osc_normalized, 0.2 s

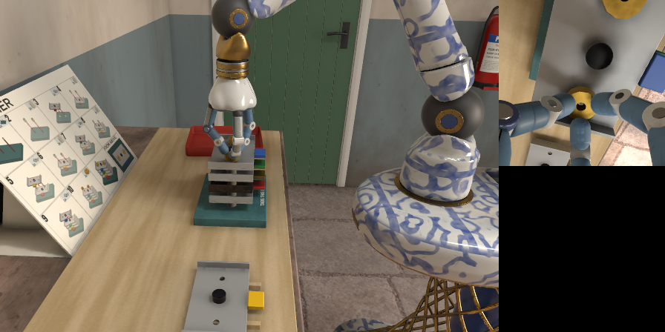R 496 45 163, 1 0 -100, -98 20 -1, 16, tips 0 -15 144, 14 9 145, -14 7 144. Base. Camera 440 758 487, 3 -89 -45, -100 -4 2

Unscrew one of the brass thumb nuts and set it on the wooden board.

[-0.001, 0.001, 0.025, 0.003, 0.004, -0.196, 0.75, 0.000, -0.079, 0.031, 0.094, 0.052, 0.050, -0.091, 0.053, 0.044, 0.000, 0.000, 0.000]
